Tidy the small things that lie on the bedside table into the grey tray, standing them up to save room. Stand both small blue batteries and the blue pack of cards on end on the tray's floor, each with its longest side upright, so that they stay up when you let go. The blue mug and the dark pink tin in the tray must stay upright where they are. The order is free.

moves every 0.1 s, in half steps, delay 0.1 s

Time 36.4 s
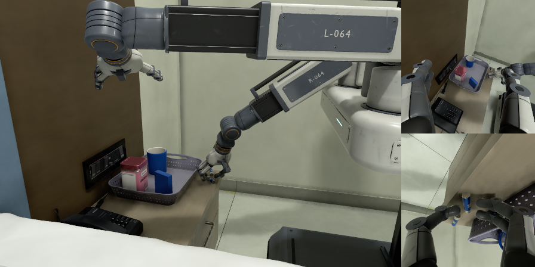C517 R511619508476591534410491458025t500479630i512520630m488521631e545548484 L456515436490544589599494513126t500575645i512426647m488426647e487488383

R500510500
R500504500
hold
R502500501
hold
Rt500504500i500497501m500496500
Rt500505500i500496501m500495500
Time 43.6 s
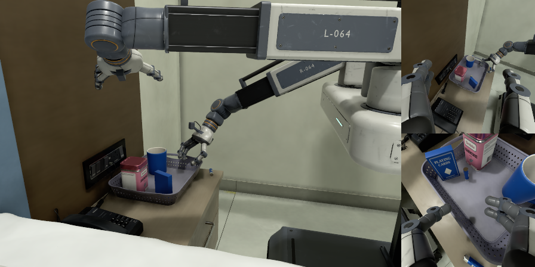C517 R491600511447575461446505584058t500462637i512537638m488537638e540543524 L456515436490544589599494513126t500575645i512426647m488426647e487488383

R595512559526544462500
R590528556528544463500
R566542541526534469500
R539550524519524477500
R517546511511514486500
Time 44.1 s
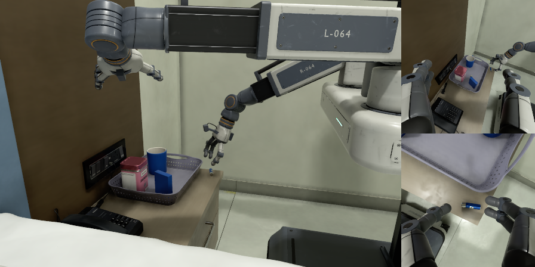C517 R512606525464593495477497597059t500462637i512537638m488537638e552536518 L456514436490544589599494513126t500575645i512426647m488426647e487488383

R505530503505506492500
R503514499
hold
hold
hold
R494510499
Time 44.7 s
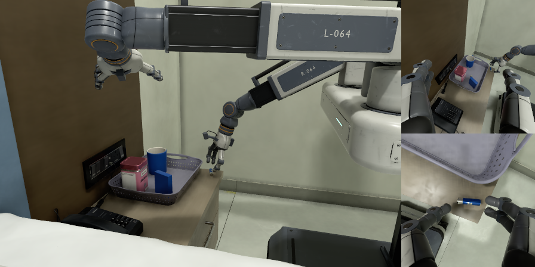C517 R514612526469595500481494598059t500462637i512537638m488537638e551541516 L456515436490545589599494513126t500575645i512426647m488426647e487488383

R489522498500502500500
R487528499
R488524500
R493518500
R496510500
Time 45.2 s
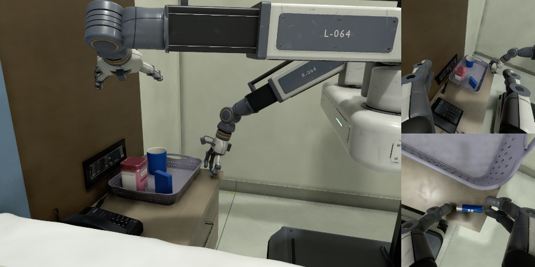C517 R511618526469595500482494598059t500462637i512537638m488537638e548545516 L456515436490545589599494513126t500575645i512426647m488426647e487488383

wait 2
R500502500
hold
Rt500501498i500496494m500496494
R497506501t500505493i500495493m500495493
R497510501i500495494m500496494
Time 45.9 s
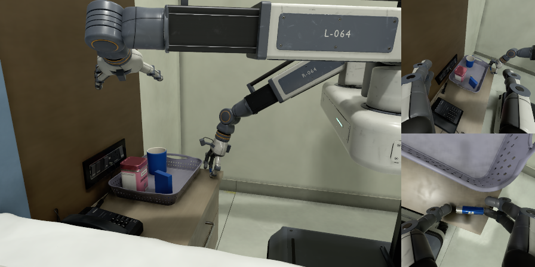C517 R510620526469595499482495598052t500464634i512533633m488533633e547547516 L456515436490544589599494513126t500575645i512426647m488426647e487488383

R497506501t500503496i500496498m500496497
Rt500501499
Rt500501501i500499500m500501500
Rt500500504i500499499m500499499
Rt500503504i500497499m500497499
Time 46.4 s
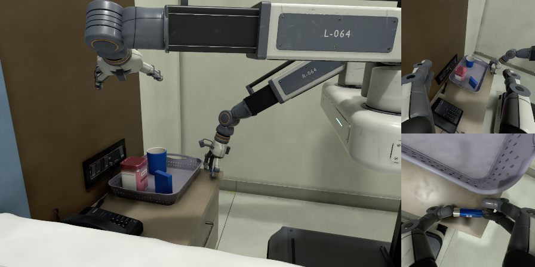C517 R510621526469595500482494598047t500467630i512530631m488532631e547548516 L456515436490545589599494513126t500575645i512426647m488426647e487488383

Rt500505502i500495499m500495499
R502498501i500496499
R506488501502502501500t500506496i500495499m500493499
R511470497t500506495
R517442480504498505500
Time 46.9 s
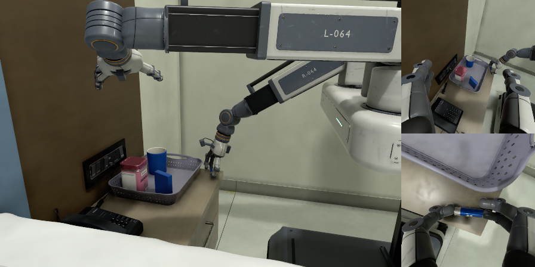C517 R511618526469595500483494598041t500470631i512523629m488531631e548545515 L456515436490545589599494513126t500575645i512426647m488426647e487488383

R516424456505492508500i500497500m500491499
R501430423505480508500t500504498i500499501m500492499
R481446398501470506500t500502499i500500501m500493499
R468466386499462506500i500502501
R463476382499460506500t500502499m500494499
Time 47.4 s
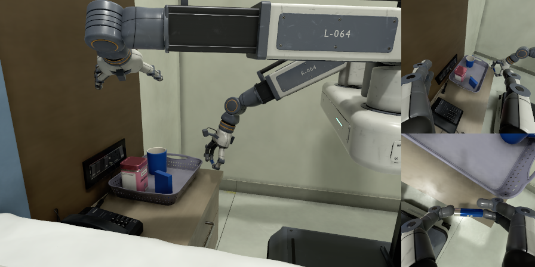C517 R510604509464593498468490594041t500469630i512522630m488531632e552534504 L456515436490544589599494513126t500575645i512426647m488426647e487488383

R459486380497458505500t500502499i500502500m500495499
R456490378497456505500t500502499
R455496380497456505500
R454500381497458505500t500505498i500498499m500493497
R452504380494458506500t500507498i500496499m500491497
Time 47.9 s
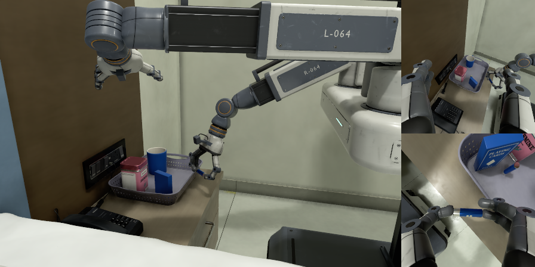C517 R500601478464592483437489577042t500468630i512524630m488530632e545533487 L456515436490545589599494513126t500575645i512426647m488426647e487488383

R451508382494458506500t500508498
R451514382494460506500t500506498i500499500m500493498
R452522385495460504500t500504498i500501500m500494498
R455538394496464502500t500503499i500502501
R460552409494468501500t500502500i500502501m500495499
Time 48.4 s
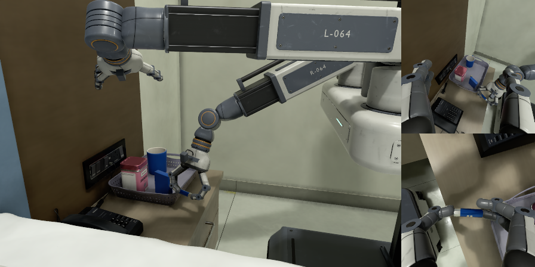C517 R488606448469590468414488550040t500469629i512521629m488530632e530537470 L456515436490545589599494513126t500575645i512426647m488426647e487488383

R473556438497480498500i500502501
R485552467498490496500t500502499
R496540488498496496500t500504498m500494498
R499526497499498497500i500499499
R500514500499500497500m500493498
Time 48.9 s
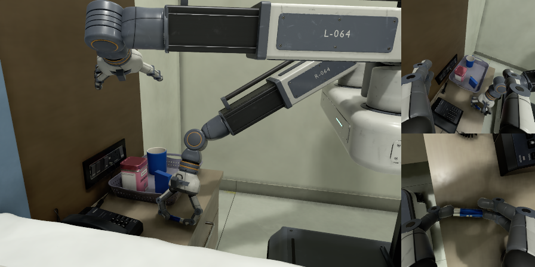C517 R483619437476590463408492539042t500468629i512523630m488530632e519550462 L456515436490545589599494513126t500575645i512426647m488426647e487488383

R502510501t500502500i500501500m500495499
hold
hold
Rt500503499
Rt500504499i500499500m500494499
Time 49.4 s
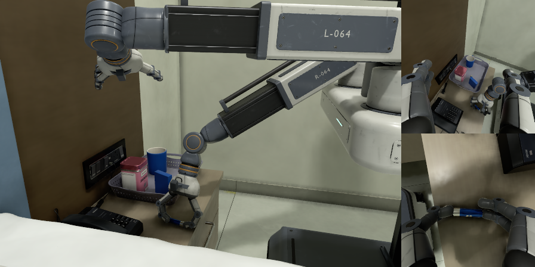C517 R484620437477590463408492539042t500468630i512524630m488530631e519552462 L456515436490544589599494513126t500575645i512426647m488426647e487488383

Rt500503499m500495499
R500498500t500501500i500499500m500498500
R500496500t500499501i500501500m500501500
R500494500t500498503i500503500m500502500
R500492500t500497505i500505500m500504501
R502486501503496502500t500496506i500506500m500505503
R503478499507490507500t500495507i500511508m500506507
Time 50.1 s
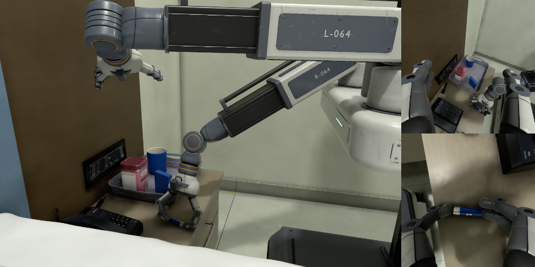C517 R483620437477590463408492539048t500465634i512527630m488533632e518551462 L456515436490544589599494513126t500575645i512426647m488426647e487488383

R503468499519474514500
R503462499531458519500t500501499i500507506m500501503
R503468499539448520500t500500498
R506480499542446519500t500501497
R506486499542444517500
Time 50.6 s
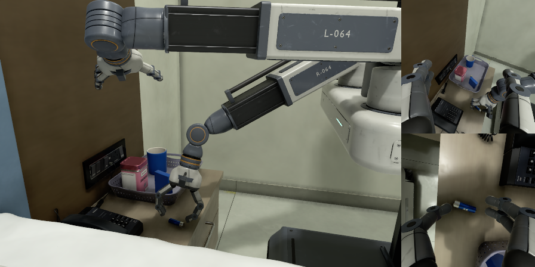C517 R484613437474594476403474505059t500462637i512537638m488538638e521544457 L456515436490544589599494513126t500575645i512426647m488426647e487488383

R506490499543444515500t500499500
R504494500544444513500
R504498500544444513500
R504500500543444510500
R506502499544446509500
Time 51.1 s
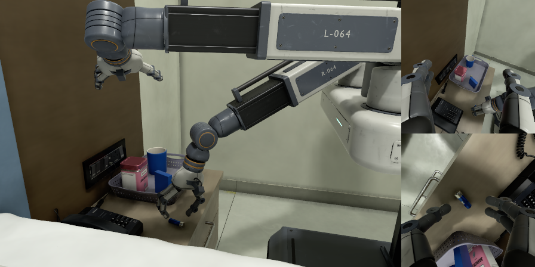C517 R485612438468595499422473443060t500461637i512538638m488538638e525542445 L456515436490544589599494513126t500575645i512426647m488426647e487488383

R506504499541450507500
R504504498535456505500
R503502499527466503500
R503502499520476503500
hold
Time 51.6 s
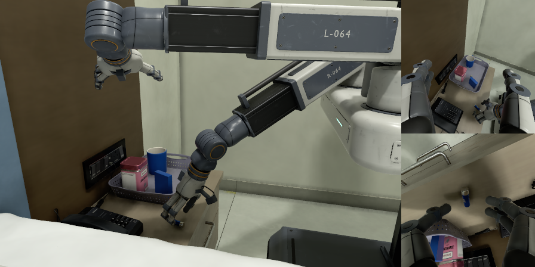C517 R485613438462592512448490415060t500461637i512538638m488538638e529544438 L456515436490544589599494513126t500575645i512426647m488426647e487488383

hold
R500498500500500500500
hold
Rt500503497i500496494m500496494
R500508500500502500500t500512492i500488492m500488492
R500516500i500488494m500488494
R500522500500502500500i500490497m500490497
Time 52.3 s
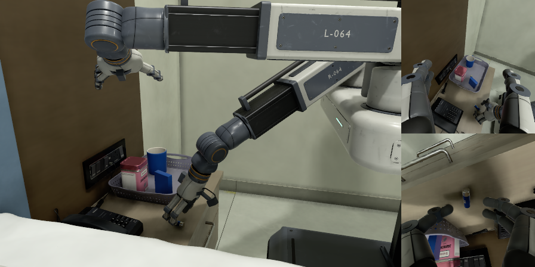C517 R485615438461591514450492414044t500469632i512530632m488530632e529545437 L456515436490544589599494513126t500575645i512426647m488426647e487488383

R500518500t500503499
R500512500500502500500t500502500i500495500m500495500
Rt500503500m500497500
R501498498t500505500i500501500m500501500
Rt500506499i500500499m500500499
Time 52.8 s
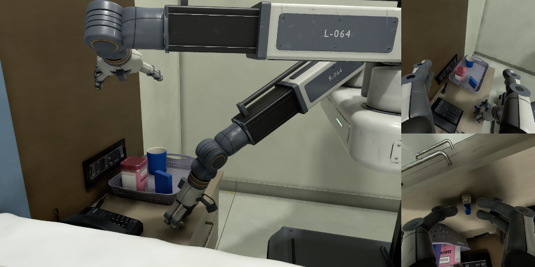C517 R485618438461591514449492415029t500475629i512521631m488521631e528549437 L456515436490544589599494513126t500575645i512426647m488426647e487488383

Rt500502500i500499500m500499500
Ri500498500m500498500
Rt500501499i500496499m500496499 L502500501
R502496501t500501500i500499500m500499500e502500501 L502508501e500510500
Rt500500501i500501500m500501500e503502502 L502518501e502522501
Re503504502 L502526501e501530498
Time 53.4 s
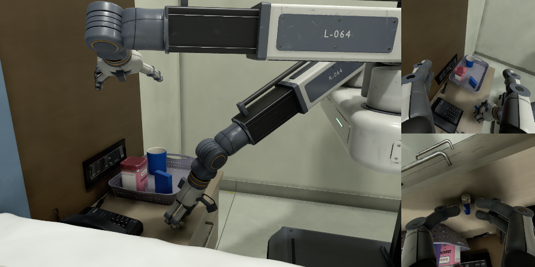C517 R485618438462591514449492415023t500479629i512519630m488519630e528549437 L456516436491544589599494513126t500575645i512426647m488426647e487490383

Re503504502 L502528501e501534498
Re503504499 L502528501e501532498
Re503506502 L500526500e500528500
R500498500e502506501 L501518498e498520499
L503508499
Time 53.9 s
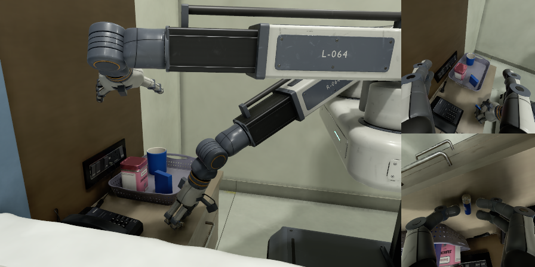C517 R485618438461591514449492415025t500479630i512521630m488521630e529550437 L456523436490544589599494513126t500575645i512426647m488426647e487496383

hold
L502498501
hold
hold
R500508500499500502500
R500516500
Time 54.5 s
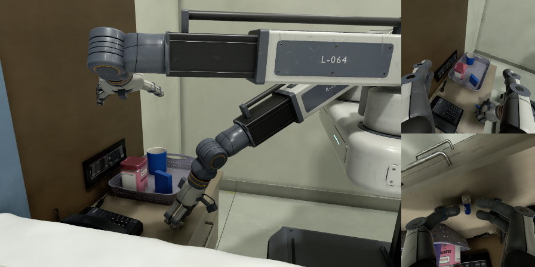C517 R485618438461591514449492415025t500479630i512521630m488521630e529551437 L456525436490544589599494513126t500575645i512426647m488426647e487498383

R500516500499502502500
R500510500
R500504500
hold
Ri500500502
hold
Rt500504500i500497502m500496501
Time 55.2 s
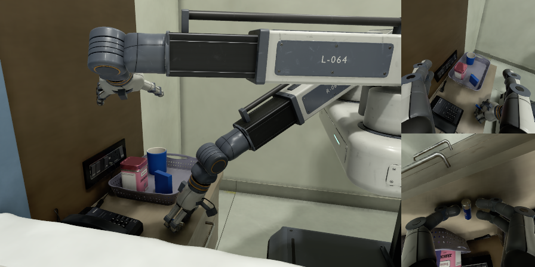C517 R485621437461591514448491415025t500479630i512520629m488521630e529553437 L456525436490544589599494513126t500575645i512426647m488426647e487498383

Rt500505500i500496501
Ri500496501m500495500
Rt500503500i500496501m500494500
Rt500503500i500496501m500495500
Rt500503500i500496501m500495500
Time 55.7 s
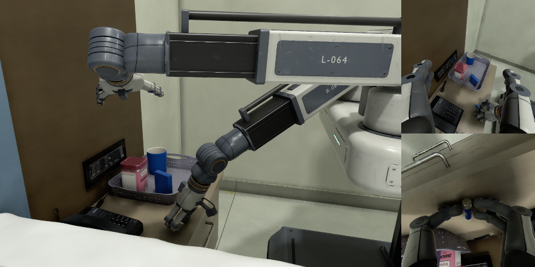C517 R485621437461591514448490415015t500484630i512517630m488514631e529553437 L456525436490544589599494513126t500575645i512426647m488426647e487498383

Rt500503500i500496501m500495500
Rt500503500i500496501m500494500
Rt500498499i500496501m500500499
Rt500500499i500500501m500498498
Rt500504497i500499499m500496497
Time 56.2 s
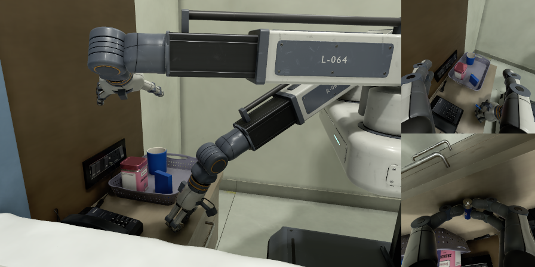C517 R485621437461591514448490415011t500485630i512514630m488511631e529553437 L456525436490544589599494513126t500575645i512426647m488426647e487498383

Rt500507496i500498499m500495497
Ri500497499m500494497
Rt500506497
R502502501
hold
hold
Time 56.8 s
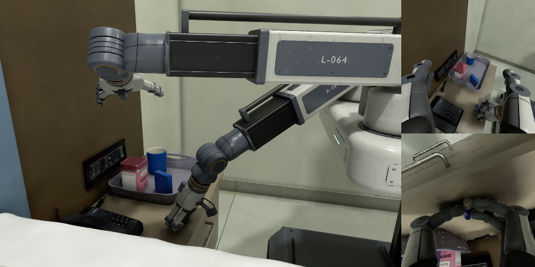C517 R485621437461591514448490415010t500486629i512514629m488511631e529553437 L456525436490544589599494513126t500575645i512426647m488426647e487498383

R503484502499500502500
R501460506497502505500
R498422515490510508500t500505498m500494498
R495398527481518507500t500504499i500498500m500495498
R491390549468532501500t500504498
R485398566458544495500i500498499
